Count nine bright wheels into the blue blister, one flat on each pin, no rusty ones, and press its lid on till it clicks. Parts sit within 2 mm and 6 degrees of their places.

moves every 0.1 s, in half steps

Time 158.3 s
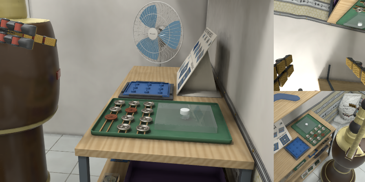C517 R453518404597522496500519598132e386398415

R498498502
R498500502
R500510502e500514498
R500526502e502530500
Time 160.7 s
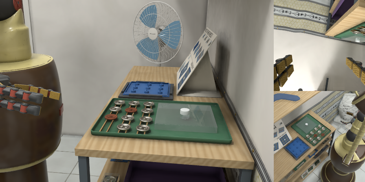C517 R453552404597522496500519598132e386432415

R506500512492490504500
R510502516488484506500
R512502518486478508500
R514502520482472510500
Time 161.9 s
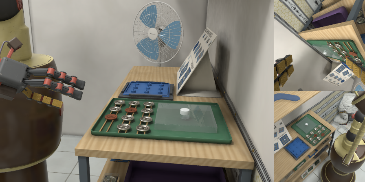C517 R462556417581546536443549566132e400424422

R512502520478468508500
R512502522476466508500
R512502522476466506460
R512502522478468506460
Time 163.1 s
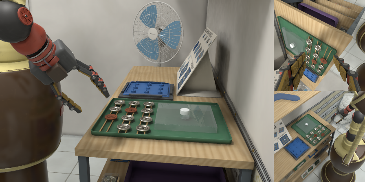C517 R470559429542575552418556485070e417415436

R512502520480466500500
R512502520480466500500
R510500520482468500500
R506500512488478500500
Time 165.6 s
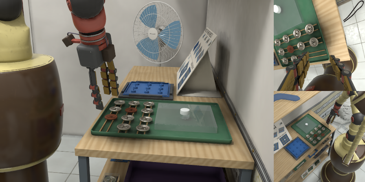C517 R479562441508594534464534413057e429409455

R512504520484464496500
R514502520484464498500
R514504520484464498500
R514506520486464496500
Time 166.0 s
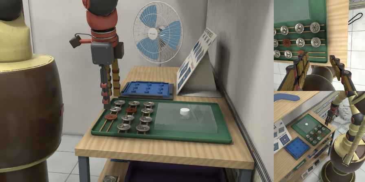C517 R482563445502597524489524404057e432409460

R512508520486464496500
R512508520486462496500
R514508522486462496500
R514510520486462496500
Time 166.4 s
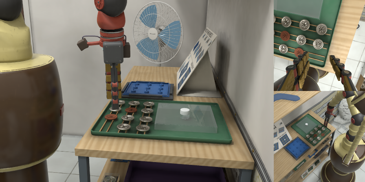C517 R485566449499599514516514402057e434409465

R512512518488464496500
R512514518488462496500
R512516516488462496500
R510518516490462498500
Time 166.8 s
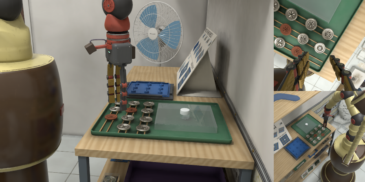C517 R488569452499600505542505410057e437411469

R506518512492470498500
R504514508494476498500
R500508506496484498500
R500504502496490498500
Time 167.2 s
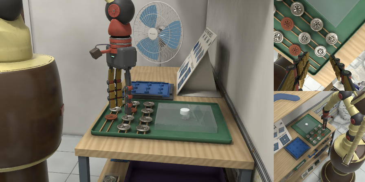C517 R489573454500600501558501419057e440412471

hold
hold
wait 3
R498498500
R498498498
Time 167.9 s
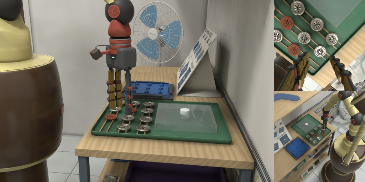C517 R489573454500600500560500420057e440413471

hold
hold
hold
R500514502
R504532502
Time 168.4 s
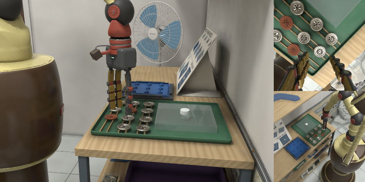C517 R489574454500600500560500420057e441413470

R506548502
R508550502500500500500
R502542502
R498528502
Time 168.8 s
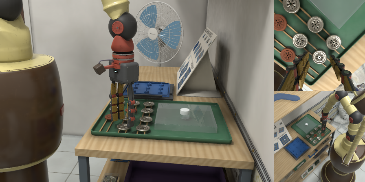C517 R491585454499600500560500420057e449420468

R496516500
R498508500
R500502500
hold
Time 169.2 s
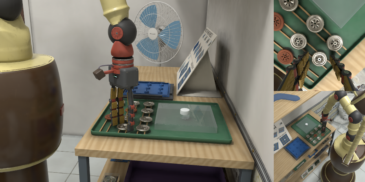C517 R490588454500600500560500420057e451422468

hold
R498496502500500500476
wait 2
R498498500
hold
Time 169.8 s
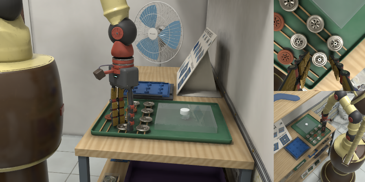C517 R490588454499600500560500420049e451422468

hold
hold
hold
hold
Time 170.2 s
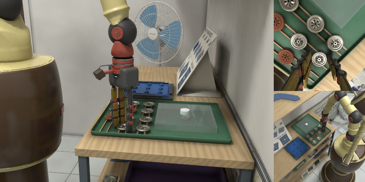C517 R490588454499600500560500420043e451422468

hold
R498496500
R498484500
R498470502
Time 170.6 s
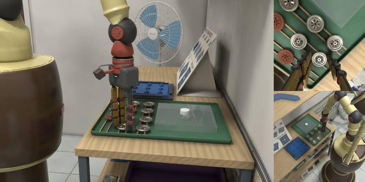C517 R490587454499600500560500420043e450422468

R502448510
R508438524
R521442552
R530458579
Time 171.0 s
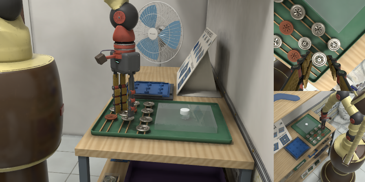C517 R493576459500600499560500420042e444415473

R538478595
R540492601
R542498603504498500500
R542498603
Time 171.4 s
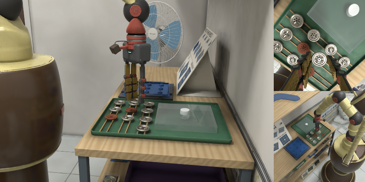C517 R501574479499600499560499420042e447415484

R540498601
R538498601
R540498601
R540498601
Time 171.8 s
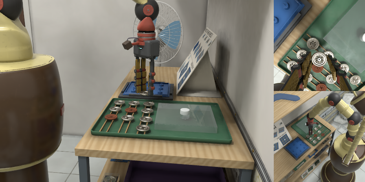C517 R510574500499600499560500420042e452417494

R542498601
R540500599
R540502599
R540506597
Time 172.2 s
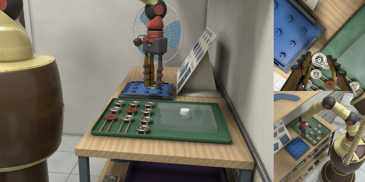C517 R518574521499600499560500420042e457421505

R536510587
R531512573
R523510554
R515508538
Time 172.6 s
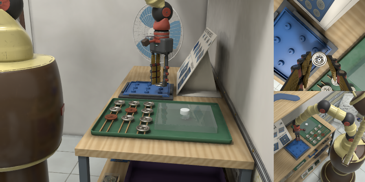C517 R525577537499600499560500420042e461427514

R510506524
R506502514
hold
hold
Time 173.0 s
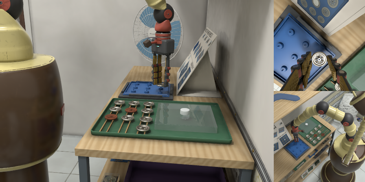C517 R527578541499600500560500420042e463429516

hold
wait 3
R500496496
hold
hold
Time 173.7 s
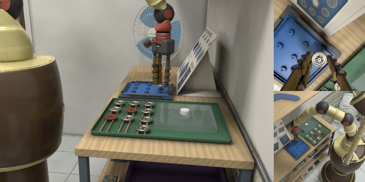C517 R527578540499600500560500420042e463429515

hold
R494504498
R490512498
R490514498
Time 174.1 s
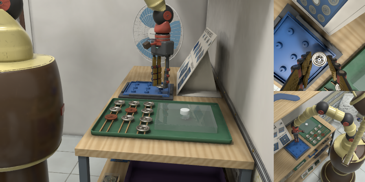C517 R526580540499600500560500420042e463430516

R492510500
R494508498
R496510498
R500510498
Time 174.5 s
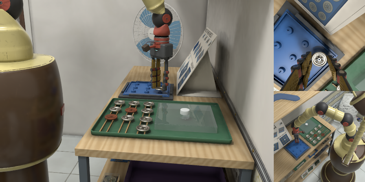C517 R525582540499600500560500420042e464431516

R500510498
R498508498
R496506498
hold
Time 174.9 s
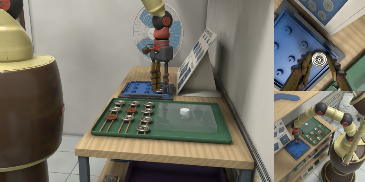C517 R525585540499600500560500420042e465432517

R498498498
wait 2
R498498498500500500510
R498498498500500500508
hold
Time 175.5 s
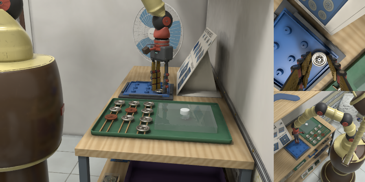C517 R525585540499600500560500420045e465433517

hold
hold
hold
R498486498
R498470496
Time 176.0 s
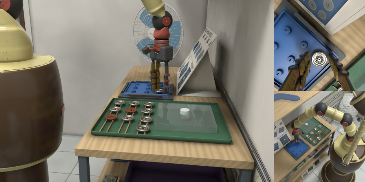C517 R525584540499600500560500420051e465432517

R496456484500500500507
R491450462
R485458436
R480474412
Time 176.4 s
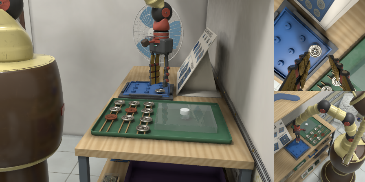C517 R524576534499600500560500420055e460425511

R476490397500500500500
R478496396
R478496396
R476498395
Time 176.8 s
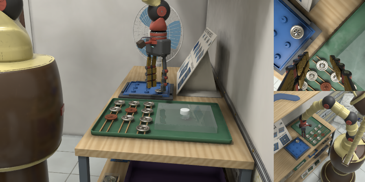C517 R520575513499600501561501420058e458421500

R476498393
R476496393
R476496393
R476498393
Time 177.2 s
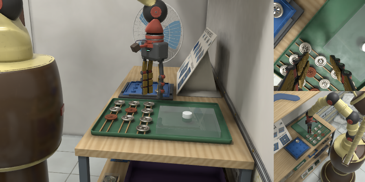C517 R515575491499600501560501420058e455419489

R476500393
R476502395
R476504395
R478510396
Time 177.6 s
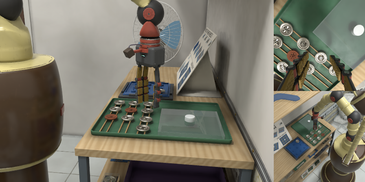C517 R510575470499600501561501420058e453419478

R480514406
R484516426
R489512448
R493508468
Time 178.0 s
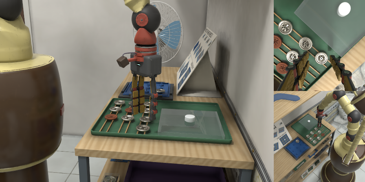C517 R507579454499600501560501420058e453421469

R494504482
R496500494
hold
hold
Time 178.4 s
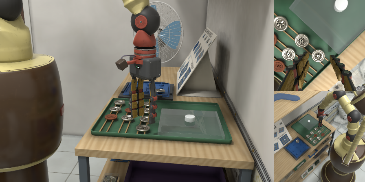C517 R506580452499600501560501420058e454421468

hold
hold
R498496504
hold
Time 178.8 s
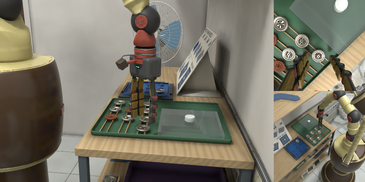C517 R507580452499600500560501420058e454421468

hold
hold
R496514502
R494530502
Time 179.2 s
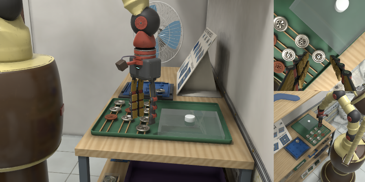C517 R506582452499600500560501420058e454422468

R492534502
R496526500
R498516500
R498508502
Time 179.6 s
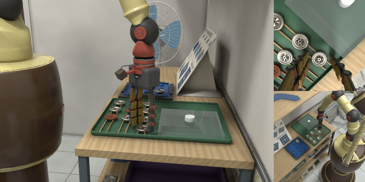C517 R506587452499600500560501420058e457426467

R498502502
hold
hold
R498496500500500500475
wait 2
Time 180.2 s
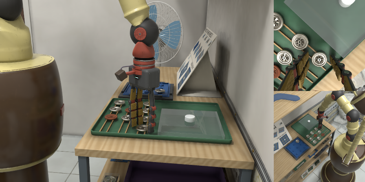C517 R506588452499600500560501420058e458426467

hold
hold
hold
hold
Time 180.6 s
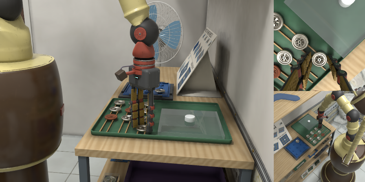C517 R506588452499600500560501420043e458426467

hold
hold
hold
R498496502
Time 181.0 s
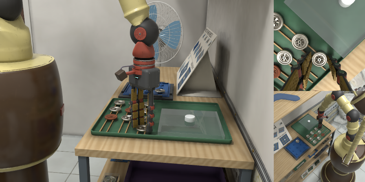C517 R506588452499600500560501420043e458426467

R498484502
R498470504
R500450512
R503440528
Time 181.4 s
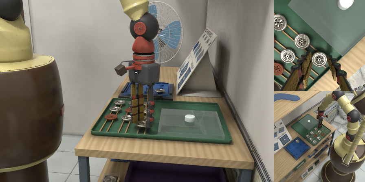C517 R506583453499600500560501420043e455423468

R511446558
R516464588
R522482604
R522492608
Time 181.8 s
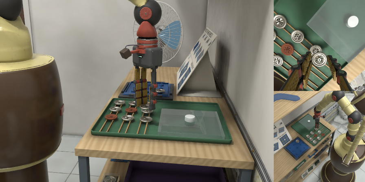C517 R509575469499600499560500420043e452418478

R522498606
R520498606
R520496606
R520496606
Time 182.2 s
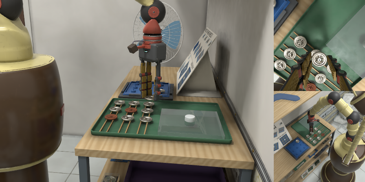C517 R514575491499600499560500420043e455419490

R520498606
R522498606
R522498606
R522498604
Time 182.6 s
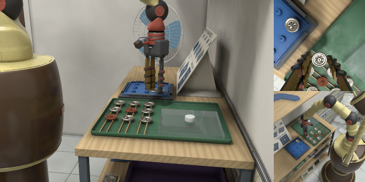C517 R518575513499600499560500420043e457421501

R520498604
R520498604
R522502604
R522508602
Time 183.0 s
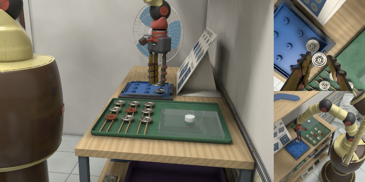C517 R523575535499600499560499420043e460425512

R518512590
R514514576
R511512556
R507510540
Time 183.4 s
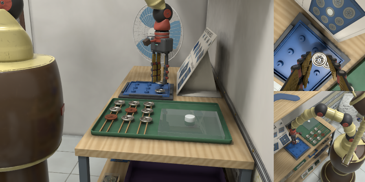C517 R527578551499600499560500420043e463431522

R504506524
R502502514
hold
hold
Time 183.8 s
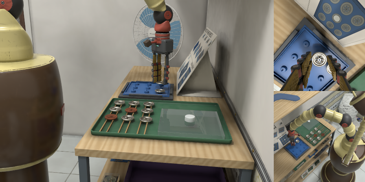C517 R527580555499600499560500420043e464433524

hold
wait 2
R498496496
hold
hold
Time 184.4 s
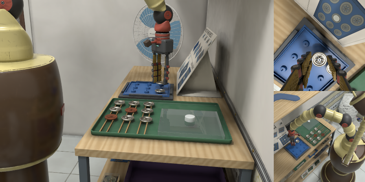C517 R527580555499600500560500420043e464433523

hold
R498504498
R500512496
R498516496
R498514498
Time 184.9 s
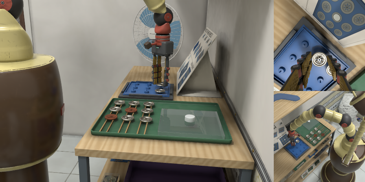C517 R528582555499600500560500420043e465434524

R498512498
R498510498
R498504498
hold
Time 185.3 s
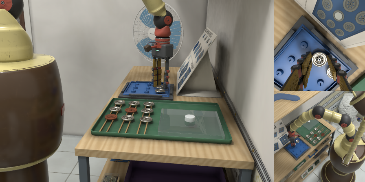C517 R528585555499600500560500420043e466436524

R498498498
hold
R498498498500500500510
R498498498500500500508
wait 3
